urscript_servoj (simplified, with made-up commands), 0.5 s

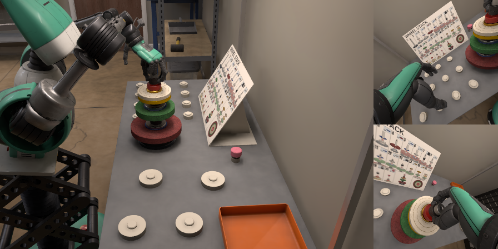R joints 150 3 -104 95 104 -96 118, 444 67 1047, 0 0 -100, 82 -57 0, 25, tips 5 27 123, 25 64 124, 7 70 125, -10 43 56, -22 42 51. L joints 110 106 -75 125 106 -71 9, 408 355 998, -5 -16 -99, -97 26 0, 80, tips 15 1 124, 24 -94 125, 6 -95 125, -10 -40 66, -22 -39 59. Torso joints 167. Base. Camera 299 -1087 1574, 19 82 -53, 97 -22 0
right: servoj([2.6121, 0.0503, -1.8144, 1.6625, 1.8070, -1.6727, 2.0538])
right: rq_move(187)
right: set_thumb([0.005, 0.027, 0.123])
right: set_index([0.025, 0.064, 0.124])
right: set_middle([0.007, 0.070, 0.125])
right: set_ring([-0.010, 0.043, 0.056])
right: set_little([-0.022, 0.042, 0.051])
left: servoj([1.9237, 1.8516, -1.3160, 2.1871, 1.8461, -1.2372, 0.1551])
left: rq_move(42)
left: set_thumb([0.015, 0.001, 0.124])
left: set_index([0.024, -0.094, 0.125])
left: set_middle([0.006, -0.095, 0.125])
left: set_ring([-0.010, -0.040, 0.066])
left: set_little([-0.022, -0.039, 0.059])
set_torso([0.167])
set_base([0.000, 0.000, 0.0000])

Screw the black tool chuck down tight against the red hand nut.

right: servoj([2.6145, 0.0524, -1.8132, 1.6580, 1.8154, -1.6840, 2.0571])
right: rq_move(178)
right: set_thumb([0.005, 0.024, 0.123])
right: set_index([0.025, 0.065, 0.124])
right: set_middle([0.007, 0.071, 0.125])
right: set_ring([-0.010, 0.043, 0.055])
right: set_little([-0.021, 0.042, 0.051])
left: servoj([1.9238, 1.8523, -1.3160, 2.1881, 1.8461, -1.2369, 0.1555])
left: set_ring([-0.010, -0.040, 0.065])
left: set_little([-0.021, -0.040, 0.060])
set_base([0.000, 0.000, -0.0003])
